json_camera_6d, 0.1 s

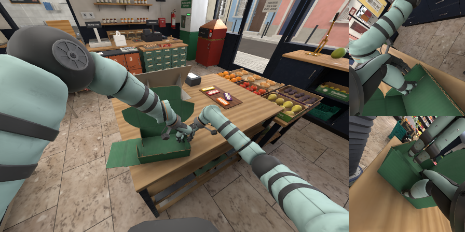R 69 134 644, -6 74 67, -98 8 -17, 6, tips 13 40 104, 18 58 105, 3 58 103. L 45 115 549, -5 74 67, -98 9 -17, 31, tips 13 -18 104, 18 -61 105, 4 -61 105. Base. Camera 1418, 0 -74 -67
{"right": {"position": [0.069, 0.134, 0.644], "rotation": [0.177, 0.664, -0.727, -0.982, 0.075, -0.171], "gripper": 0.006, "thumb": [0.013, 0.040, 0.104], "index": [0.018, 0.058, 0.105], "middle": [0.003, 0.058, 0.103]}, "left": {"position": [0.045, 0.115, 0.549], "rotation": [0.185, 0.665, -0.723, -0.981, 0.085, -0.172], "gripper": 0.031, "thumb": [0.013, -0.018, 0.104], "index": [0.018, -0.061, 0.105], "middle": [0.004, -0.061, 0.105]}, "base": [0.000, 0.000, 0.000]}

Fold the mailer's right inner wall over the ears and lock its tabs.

{"right": {"position": [0.070, 0.135, 0.645], "rotation": [0.177, 0.663, -0.727, -0.983, 0.076, -0.169], "gripper": 0.000, "thumb": [0.014, 0.043, 0.102], "index": [0.018, 0.056, 0.104], "middle": [0.004, 0.057, 0.103]}, "left": {"position": [0.045, 0.119, 0.552], "rotation": [0.185, 0.665, -0.724, -0.981, 0.085, -0.172], "gripper": 0.031, "thumb": [0.012, -0.017, 0.105], "index": [0.018, -0.060, 0.105], "middle": [0.003, -0.062, 0.106]}, "base": [0.000, 0.000, 0.000]}
